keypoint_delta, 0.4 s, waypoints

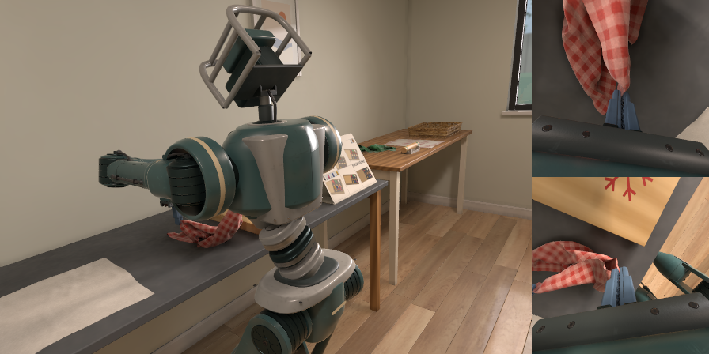R -110 373 1195, 0 100 0, 99 0 -13, 2. L -357 449 1197, 0 100 0, -48 0 -87, 2. Base. Camera 1336, -2 25 97, 100 8 0

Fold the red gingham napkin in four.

R500500500496500501504500500 L497489498502499503497499495 B500500500
